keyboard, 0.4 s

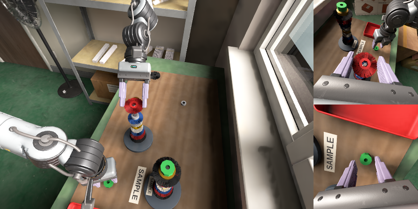R -156 560 133, 0 100 0, -97 0 -24, 45. L -64 365 306, -4 64 -77, -100 0 5, 58. Base. Camera 615, 2 77 64, 100 -2 0

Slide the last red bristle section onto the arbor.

L> a1 f26 x10
